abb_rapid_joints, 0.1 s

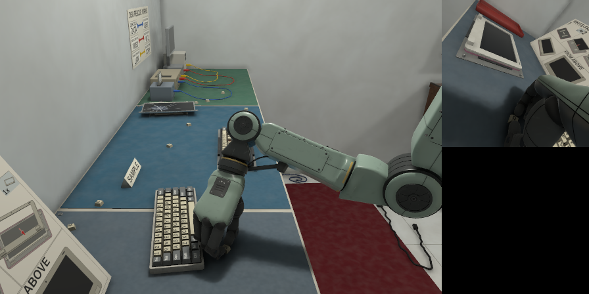R joints 27 7 99 38 -99 -75, 514 -56 2, 0 0 -100, 55 84 0, 4, tips 22 40 129, 24 73 131, 8 53 90, -13 48 80. Torso joints 705. Base. Camera 548 537 505, -4 -91 -41, -100 5 0
MoveAbsJ [26.6,6.9,99.1,38.3,-98.7,-74.7], vmax, fine, tool0;
g_MoveTo 3.6;
Set_thumb [22.3,39.8,128.8];
Set_index [23.9,72.5,130.7];
Set_middle [8.2,52.6,89.8];
Set_ring [-13.3,48.4,79.7];
Set_torso [705.0];
Set_base [0.0,0.0,0.0];

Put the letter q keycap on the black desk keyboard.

g_MoveTo 0.7;
Set_thumb [22.2,40.5,128.8];
Set_index [24.9,67.5,130.7];
Set_middle [8.2,52.7,89.8];
Set_ring [-13.4,48.3,79.4];
